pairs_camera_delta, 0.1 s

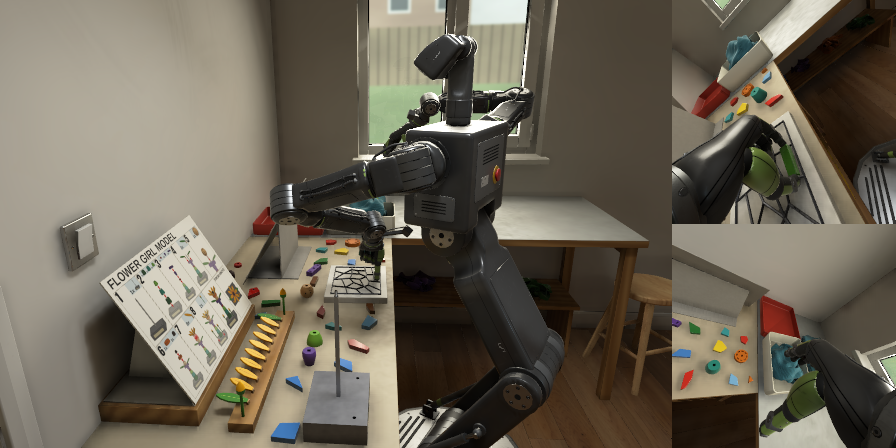R 232 -238 1742, 2 95 31, -82 -16 56, 96, tips 15 -12 123, 21 106 124, 4 106 125, -13 107 122, -28 104 102. L 131 155 1527, 2 95 31, -5 31 -95, 30, tips 15 -15 124, 15 -76 126, 6 -44 67, -10 -41 60, -21 -40 54. Base. Camera 1438, -2 -95 -31

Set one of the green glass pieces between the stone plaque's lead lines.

R: position x=+0 y=+0 z=+0 rotation rx=+0.1 ry=+0.0 rz=+0.0 | L: position x=+1 y=+2 z=+1 grip=-15 thumb thumb_x=+0 thumb_y=-3 thumb_z=+0 index index_x=+0 index_y=+4 index_z=-1 middle middle_x=+0 middle_y=+0 middle_z=+0 ring ring_x=+0 ring_y=+0 ring_z=+1 little little_x=+0 little_y=+1 little_z=+0
